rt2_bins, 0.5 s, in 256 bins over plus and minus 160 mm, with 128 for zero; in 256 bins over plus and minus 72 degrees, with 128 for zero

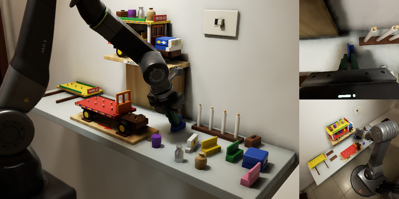R 526 -188 836, 50 1 -87, 1 -100 0, 10. Base. Camera -253 -732 1222, 73 61 -32, 64 -77 1

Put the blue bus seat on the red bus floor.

0 125 128 144 128 128 128 255 128 128 128
